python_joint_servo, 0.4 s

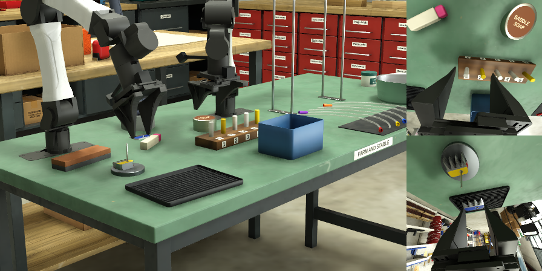R joints 9 -10 121 39 94 7, 369 -257 102, 51 1 -86, -2 100 0, 41. L joints 45 22 82 78 88 44, 267 39 108, -4 1 -100, 2 100 1, 75. Camera 1604 -1136 490, -73 63 -26, 66 75 -1
right.servo_j([0.159, -0.170, 2.104, 0.677, 1.640, 0.123])
right.gripper.move(0.041)
left.servo_j([0.793, 0.385, 1.424, 1.369, 1.544, 0.773])
left.gripper.move(0.075)

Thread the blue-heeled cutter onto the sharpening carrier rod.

right.servo_j([0.105, -0.334, 2.260, 0.687, 1.608, 0.072])
right.gripper.move(0.036)
